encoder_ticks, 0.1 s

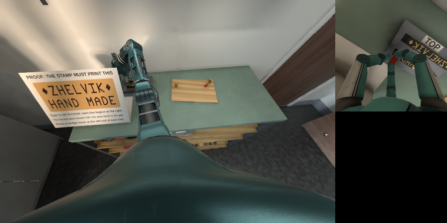R joints -10 60 54 50 -95 111, 655 215 80, 8 21 -97, 1 -98 -21, 16, tips 0 -10 148, 15 9 151, -18 10 152. Torso joints 501. Base. Camera 97 -7 599, 50 -5 -86, -11 -99 0
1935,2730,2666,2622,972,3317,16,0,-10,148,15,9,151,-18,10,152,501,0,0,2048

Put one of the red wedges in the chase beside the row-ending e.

1935,2724,2655,2625,981,3300,1,0,-9,147,4,2,145,-6,3,145,501,0,0,2048
